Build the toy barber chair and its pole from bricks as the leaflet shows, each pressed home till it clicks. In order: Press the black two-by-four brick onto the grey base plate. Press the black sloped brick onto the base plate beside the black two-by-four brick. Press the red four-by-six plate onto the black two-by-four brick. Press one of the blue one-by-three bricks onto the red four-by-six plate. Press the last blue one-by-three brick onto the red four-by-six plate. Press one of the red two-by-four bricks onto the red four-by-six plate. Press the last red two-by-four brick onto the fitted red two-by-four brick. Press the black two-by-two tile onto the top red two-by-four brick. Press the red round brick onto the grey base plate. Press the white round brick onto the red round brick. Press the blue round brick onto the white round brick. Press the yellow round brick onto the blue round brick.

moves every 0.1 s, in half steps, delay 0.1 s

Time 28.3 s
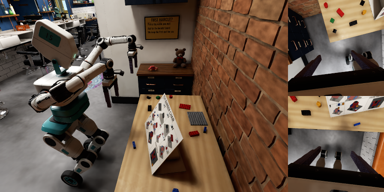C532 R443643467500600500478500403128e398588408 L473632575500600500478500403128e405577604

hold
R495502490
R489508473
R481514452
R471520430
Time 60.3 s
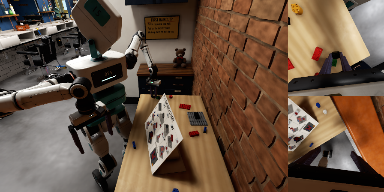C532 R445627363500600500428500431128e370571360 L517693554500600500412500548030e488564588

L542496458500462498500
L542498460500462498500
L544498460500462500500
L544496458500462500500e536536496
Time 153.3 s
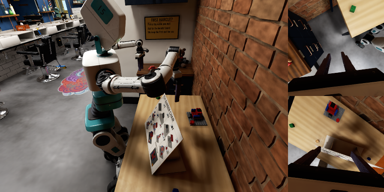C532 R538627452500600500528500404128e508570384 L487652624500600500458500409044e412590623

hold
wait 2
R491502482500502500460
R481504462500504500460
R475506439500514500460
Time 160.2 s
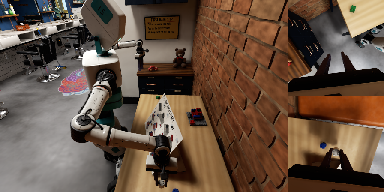C532 R513683349501600500401501515030e441595353 L487652624500600500458500409044e412590623

R513406551e508496499
R516406552e516496498
R517408551500502500500e523500498
R519410555
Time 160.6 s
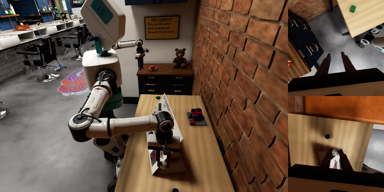C532 R516662360500600500401500516030e441594353 L487652624500600500458500409044e412590623

R522412558
R527416560501502502500
R533420564
R542428570
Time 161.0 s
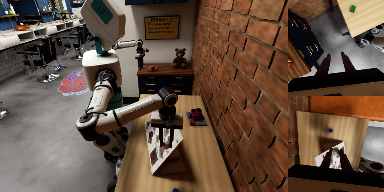C532 R521642372500600499402501518030e451593352 L487652624500600500458500409044e412590623

R549440573
R559456576502502499500
R564472578
R567490579500502500500
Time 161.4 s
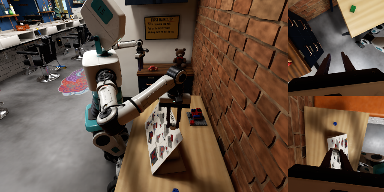C532 R533628390500600500402500519030e475588357 L487652624500600500458500409044e412590623

R567504581
R566520582e573488540
R562534579e565486541
R556548575501502497500e558500540
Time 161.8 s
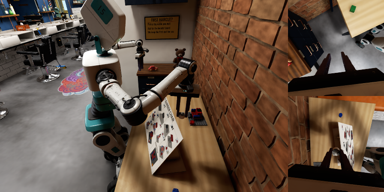C532 R546629406499600499402499519030e489586364 L487652624500600500458500409044e412590623

R549560573e552506540
R546568570
R546568570501502497500
R544570569
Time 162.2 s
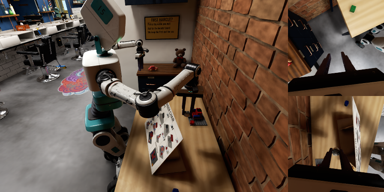C532 R558643425499600499402499520030e505588377 L487652624500600500458500409044e412591623

R544570569
R544570569
R545568568501502497500
R545568568
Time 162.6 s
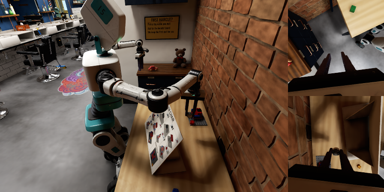C532 R566657438499600500402499521030e513591387 L487652624500600500458500409044e412591623

R545570568
R544572569
R544572565499502498500
R541572562
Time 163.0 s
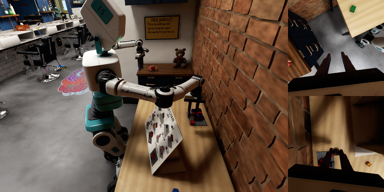C532 R576672454499600500402499522030e521598403 L487652624500600500458500409044e412591623

R536570555
R527560537
R518544519
R509528507
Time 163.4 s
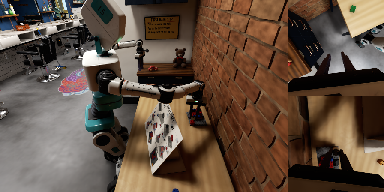C532 R583687466499600499403499523030e524605422 L487652625500600500458500409044e412591623

R503514501
R502506499
hold
R500500500
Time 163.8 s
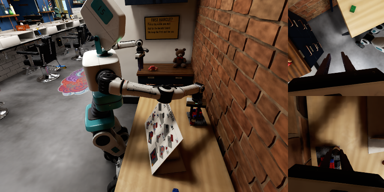C532 R584691467500600500403500523030e524607425 L487652624500600500458500409044e412591623

hold
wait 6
R496506506
R492512512500498500500
R493514509
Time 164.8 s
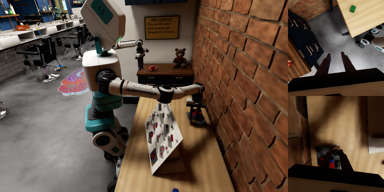C532 R584691467500600500403500523030e524607425 L487652624500600500458500409044e412591623

R497512503
R500512500
R500508500
R501504502
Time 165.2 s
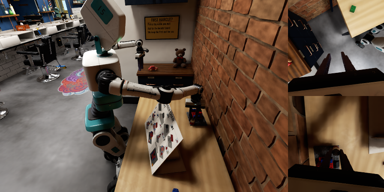C532 R583694468500600500403500522030e524609426 L487652624500600500458500409044e412591623

R501502504
R502502499
R502502493
R496502495
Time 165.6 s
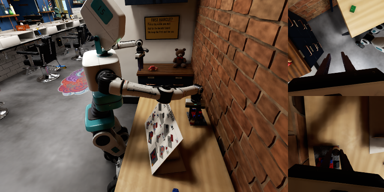C532 R583694468500600500402500522030e524609426 L487652624500600500458500409044e412591623

R493502503
R497508503
R503514501
R504518499
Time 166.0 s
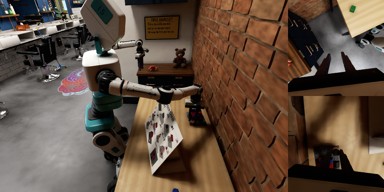C532 R583694468500600500403500522030e524609425 L487652624500600500458500409044e412591623

R502522499
R502518499
hold
hold
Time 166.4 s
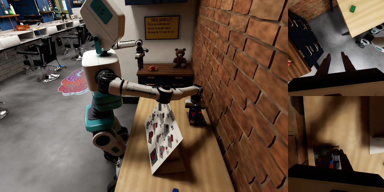C532 R583695468500600500403500522030e524609427 L487652624500600500458500409044e412591623

R500510500
R500502500500500500514
hold
hold
hold
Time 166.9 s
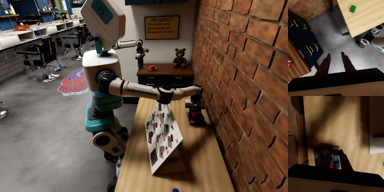C532 R583695468500600499402500522030e524609426 L487652624500600500458500409044e412591623

hold
hold
R500498500
hold
hold
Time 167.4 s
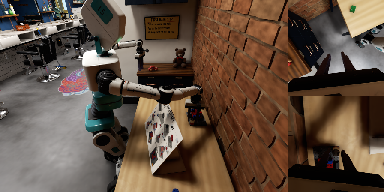C532 R583695468500600500402500522044e524609426 L487652624500600500458500409044e412591623

hold
R498484488
R494472472500502500514
R487470443500506500500
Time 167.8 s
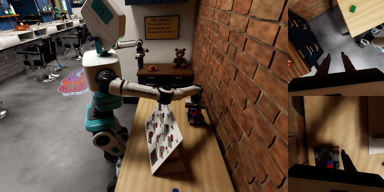C532 R583693466500600500403500522044e524609424 L487652625500600500458500409044e412591623

R479478418501512502500
R478486403501524502500
R475492400500534500500
R473496397500536500500
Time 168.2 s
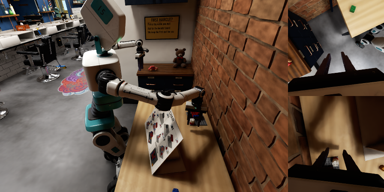C532 R578689448500600500407500535058e521605406 L487652624500600500458500409044e412591623

R475498396501536502500
R476500398501536502500
R476500398500538500500
R476500398500538500500
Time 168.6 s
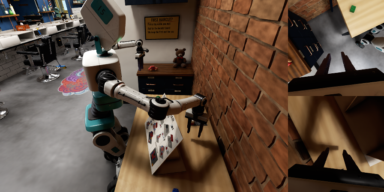C532 R573688426500600500420500560058e512604388 L487652624500600500458500409044e412591623

R478500397501536502500
R478502397501536502500
R478504397498536501500e460484457
R476502398498536501500
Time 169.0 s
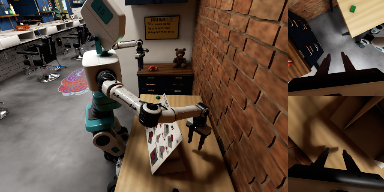C532 R568688403500600501440499580058e503602375 L487652624500600500458500409044e412591623

R476502398500538500500
R474504399500538500500
R470504398498536501500
R468502401500536500500
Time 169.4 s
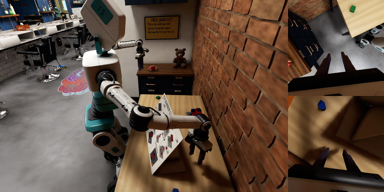C532 R563689380500600500465500594058e494599367 L487652624500600500458500409044e412591623

R464502400500536500500
R457500405500536500500
R449500410498536501500
R436500422498538501500
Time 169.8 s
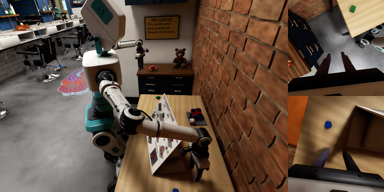C532 R554689359500600501492499600058e485597362 L487652624500600500458500409044e412591623

R423502438500536500500
R413506458500528500500
R415514479500518500500
R439524491500510500500
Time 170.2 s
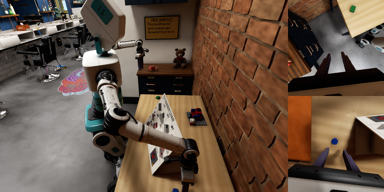C532 R537690347500600500516500599058e471591356 L487652624500600500458500409044e412591623

R468530495
R489524498
R497514499
R500506500
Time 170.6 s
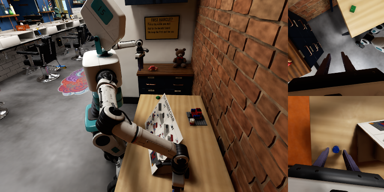C532 R530695346500600500519500598058e466589354 L487652624500600500458500409044e412591623

R501502502
hold
hold
R500500500
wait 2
R500512500
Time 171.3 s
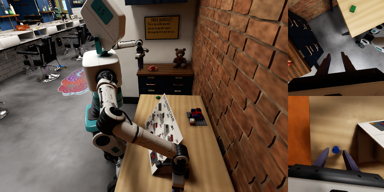C532 R530696346500600500519500598058e467589355 L487652624500600500458500409044e412591623

R500524500
R500526500
R500522500
hold
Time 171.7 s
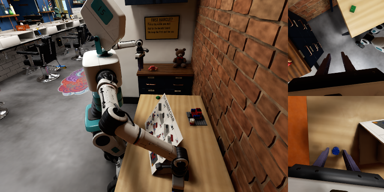C532 R531700346500600500519500598058e469590355 L487652624500600500458500409044e412591623

R500504500
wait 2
R500500500500500500460
R500500500500500500460
R500500500500500500460
hold
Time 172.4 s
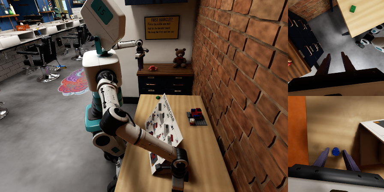C532 R530702346500600500519500598058e469591355 L487652624500600500458500409044e412591623

R500500500500500500460
R500500500500500500469
hold
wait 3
R509482501
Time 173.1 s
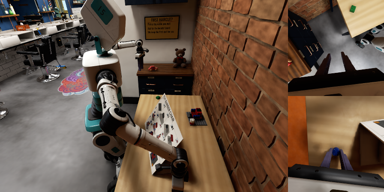C532 R530702346500600500519500598030e470591355 L487652624500600500458500409044e412591623

R521468505
R548468514
R575478523
R588486539498498501500
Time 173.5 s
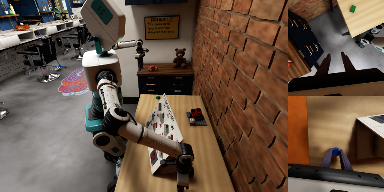C532 R538696348500600501519499598030e471592356 L487652624500600500458500409044e412591623

R583490556498496501500e564522527
R573488573
R562486583499496498500
R548486593
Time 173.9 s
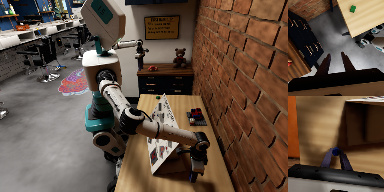C532 R555693362500600500517500599030e485597362 L487652624500600500458500409044e412590623

R541484596502496499500
R538484599
R534486600500498500500
R532484599500496500500
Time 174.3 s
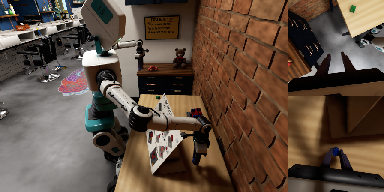C532 R564690383500600500514500599030e493599367 L487652624500600500458500409044e412591623

R530484600
R528484601500496500500e545500540
R527486603500496500500e548498546
R524486602
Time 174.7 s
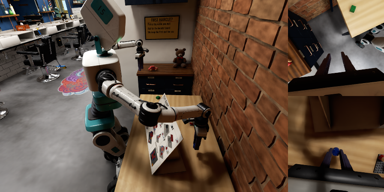C532 R570686405500600500511500599030e502600375 L487652624500600500458500409044e412591623

R524486602502496499500
R522486603
R522486603500498500500
R522486603500496500500
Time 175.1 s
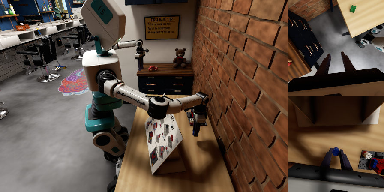C532 R575683428500600500509500600030e512601386 L487652624500600500458500409044e412590623

R520488604
R520492604499496498500
R520494602
R520500597
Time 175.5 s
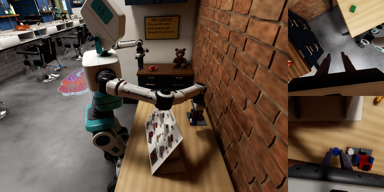C532 R580681451500600500507500600030e520601403 L487652624500600500458500409044e412590623

R519508589502498499500
R512518564
R507526536
R503522514
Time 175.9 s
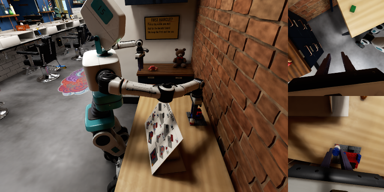C532 R583683468500600500506500600030e524603421 L487652625500600500458500409044e412590623

R501514504
R500506500
hold
hold
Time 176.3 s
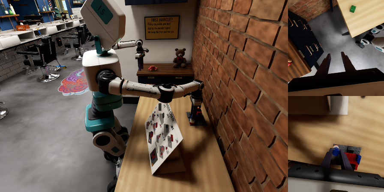C532 R583686469500600500506500600030e524605423 L487652624500600500458500409044e412590623

hold
hold
R500512500
R499522498
R500520500
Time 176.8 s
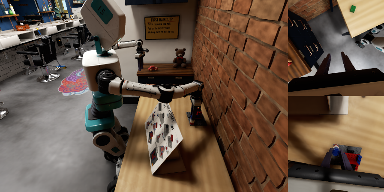C532 R583688468500600500506499600030e524605423 L487652624500600500458500409044e412590623

R500510500
R502504499
R504502499
R499502496
